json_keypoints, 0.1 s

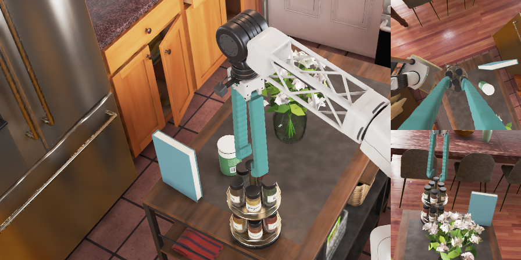R 560 358 329, 0 0 -100, 93 35 0, 53. Camera -420 527 1450, 71 -2 -70, -14 -98 -11
{"arm": {"points": [560.1, 358.2, 449.3, 526.1, 345.0, 329.3, 593.9, 370.7, 329.2]}}

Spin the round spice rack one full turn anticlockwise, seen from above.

{"arm": {"points": [559.6, 358.1, 433.1, 526.0, 345.2, 313.0, 593.8, 371.0, 313.2]}}
